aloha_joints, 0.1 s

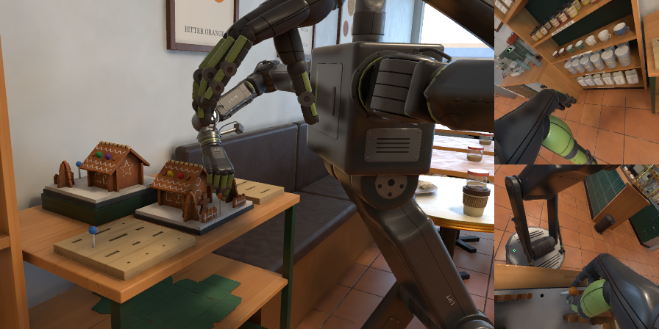R joints 99 79 -124 117 -67 59 93, 291 -294 884, 4 -9 -100, -35 93 -10, 7, tips 15 30 124, 16 58 125, 6 45 63, -10 43 57, -22 41 52. L joints 99 101 -57 127 98 -92 28, 306 399 1188, 0 0 -100, -100 0 0, 96, tips 15 12 123, 21 -106 124, 4 -106 125, -13 -107 122, -28 -104 102. Torso joints 452. Base. Camera 382 860 1236, -14 -97 -22, -99 13 2
[1.729, 1.766, -0.986, 2.225, 1.707, -1.599, 0.488, 1.00, 0.015, 0.012, 0.123, 0.021, -0.106, 0.124, 0.004, -0.106, 0.125, -0.013, -0.107, 0.122, -0.028, -0.104, 0.102, 1.720, 1.375, -2.173, 2.051, -1.161, 1.036, 1.630, 0.08, 0.015, 0.030, 0.124, 0.016, 0.058, 0.125, 0.006, 0.045, 0.063, -0.010, 0.043, 0.057, -0.022, 0.041, 0.052, 0.452, 0.000, 0.000, 0.000]

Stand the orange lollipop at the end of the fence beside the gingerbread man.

[1.729, 1.766, -0.986, 2.225, 1.707, -1.599, 0.488, 1.00, 0.015, 0.012, 0.123, 0.021, -0.106, 0.124, 0.004, -0.106, 0.125, -0.013, -0.107, 0.122, -0.028, -0.104, 0.102, 1.720, 1.377, -2.173, 2.051, -1.162, 1.036, 1.629, 0.00, 0.016, 0.037, 0.122, 0.017, 0.051, 0.123, 0.006, 0.045, 0.063, -0.010, 0.043, 0.056, -0.021, 0.041, 0.052, 0.452, 0.000, 0.000, 0.000]
